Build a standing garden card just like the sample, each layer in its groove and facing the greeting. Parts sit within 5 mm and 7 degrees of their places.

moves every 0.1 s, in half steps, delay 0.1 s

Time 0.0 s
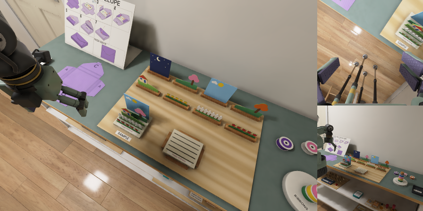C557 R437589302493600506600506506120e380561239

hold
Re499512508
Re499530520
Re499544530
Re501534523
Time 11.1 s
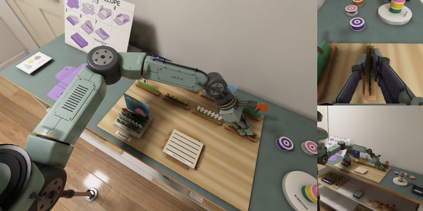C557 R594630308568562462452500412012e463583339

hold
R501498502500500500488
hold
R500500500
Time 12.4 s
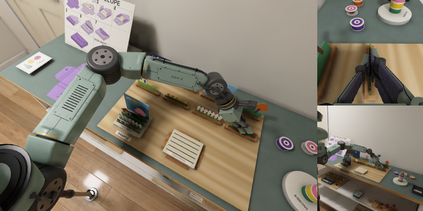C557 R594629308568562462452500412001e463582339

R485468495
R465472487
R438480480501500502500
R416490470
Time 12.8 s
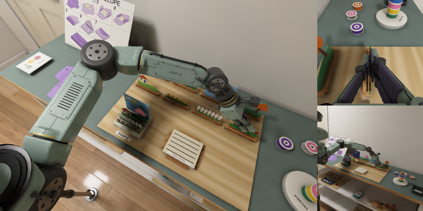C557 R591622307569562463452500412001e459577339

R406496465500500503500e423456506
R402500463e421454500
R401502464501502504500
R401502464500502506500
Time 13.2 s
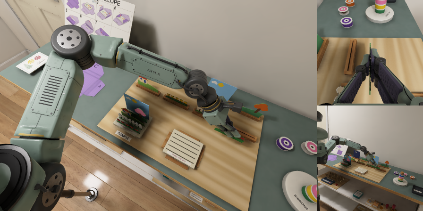C557 R572621300568564464453500412001e443567340

R403500464
R399500463500502503500
R401500464501502504500
R406500465e424468476
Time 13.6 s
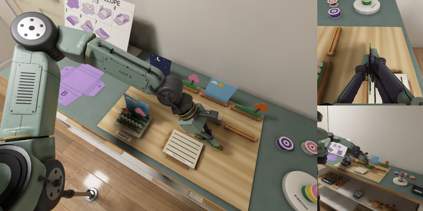C557 R549621291566566464452500412001e421558336

R416502467e429476476
R426506472500500503500e436486478
R447512482e454498487
R463516487e471502491
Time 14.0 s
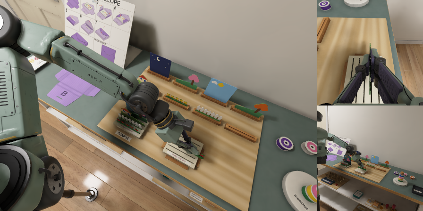C557 R532622285565567464453499412001e408553331

R481516493e490504498
R493514498e500500500
R500510500
hold
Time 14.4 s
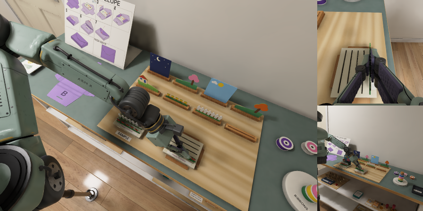C557 R528625283565567464452499412001e407554331

hold
hold
R500504500
R497508500
R497512500500502500500
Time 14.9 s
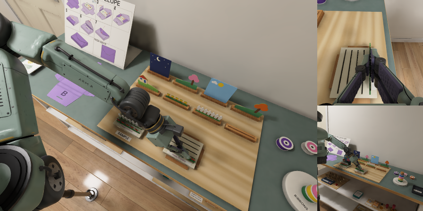C557 R528625283565567464452499412001e407554331

R500510500
R503508500499500498500
R500508500
R498510501495500494500
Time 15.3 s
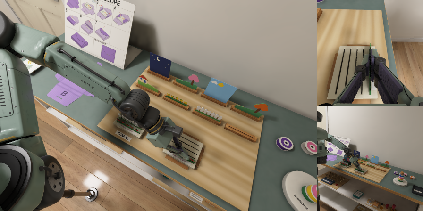C557 R528628283565567463451499413001e408555332

R497510503495500491500
R497508503496500493500
hold
hold
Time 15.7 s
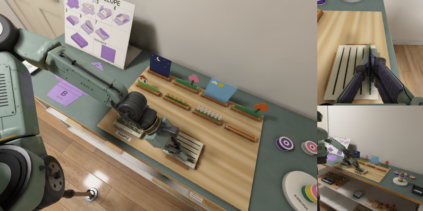C557 R528629284568563461451499413001e406559333

hold
R500500500500500500509
hold
R500494500
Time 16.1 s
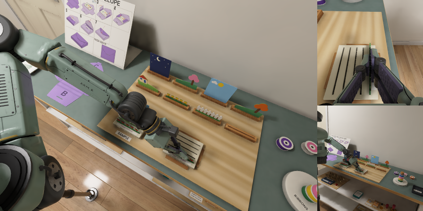C557 R528629284568562461451499413002e405559333

R499486498
R499472498
R500458500
R508450512
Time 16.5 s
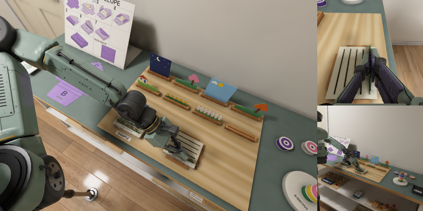C557 R528625283568562461451499413005e403559332

R518448527
R535458549501500502521
R553472573
R564484590e543538529
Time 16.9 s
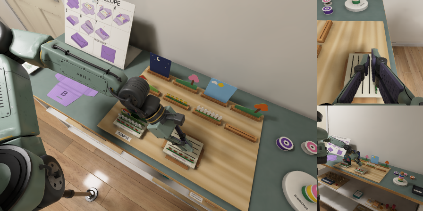C557 R532616291567563462452499413007e405565335

R565494597501500502500
R565498597
R564502593503498500500
R561502590
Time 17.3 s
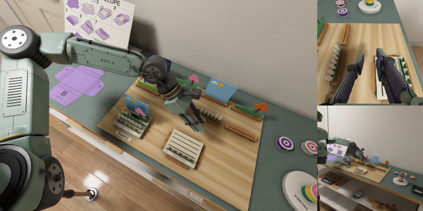C557 R546614311567564462451499413026e416574341

R552502576503498500500e549518511
R541504560e541512507
R531508545e531510505
R518512527
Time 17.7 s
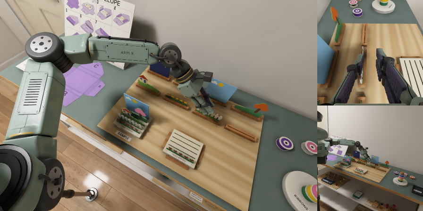C557 R555615325567565463451499413026e424577343

R508512512
R501508502
hold
R500500500
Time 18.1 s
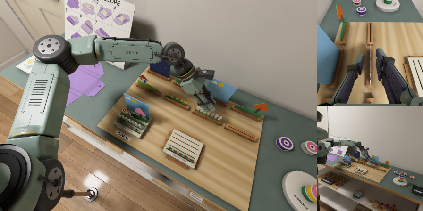C557 R557617329567565463452500412026e426579344

hold
hold
R503512497
R507526496500500500486
R513540494
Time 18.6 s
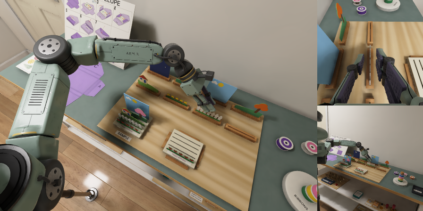C557 R558619328567565463452500412026e427580344

R515546493503500500500
R512540492
R507528496
hold
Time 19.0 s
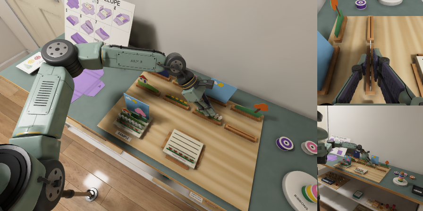C557 R561628327567565464452501412012e429584345

R500504500
R500500500
R500500500500500500488
hold
hold
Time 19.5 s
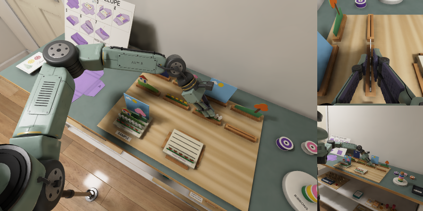C557 R561628327567565464452501412010e429584345

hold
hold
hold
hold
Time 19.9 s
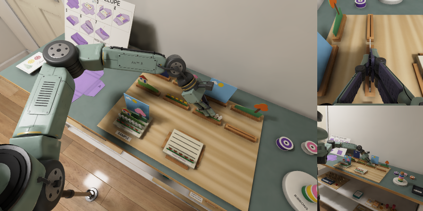C557 R561628327567565464452501412002e429584345

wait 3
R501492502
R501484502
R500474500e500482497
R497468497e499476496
